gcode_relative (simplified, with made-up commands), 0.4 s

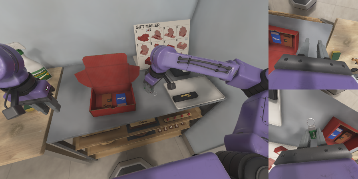R 456 -172 114, 14 9 -99, -56 83 -1, 24. L 378 240 197, 0 0 -100, 0 100 0, 29. Base. Head -12 51. Camera 124 -16 548, 61 -13 -78, -21 -98 0

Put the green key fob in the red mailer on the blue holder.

T1 G91 G1 X15.8 Y88.7 Z1.8 A-0.1 B0.1 C27.3 S16.2
